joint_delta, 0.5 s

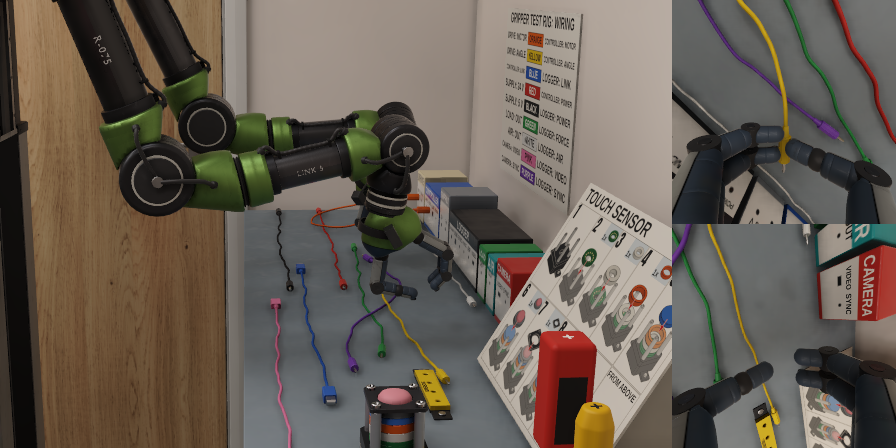R joints -9 13 90 6 -112 8, 588 -128 82, 50 8 -87, 87 0 50, 20, tips 0 -19 130, 12 18 131, -12 18 131. L joints 3 18 78 -27 -111 -46, 572 296 48, 22 0 -97, -76 63 -17, 2, tips 0 10 126, 12 -9 130, -12 -10 130. Torso joints 750. Base. Camera 393 -1533 527, 4 97 -23, 100 -4 1

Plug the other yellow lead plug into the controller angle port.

R499499503500498501499t500500500i500500500m500500500 L629557418578494639498t500491494i500508495m500509494 B500500500
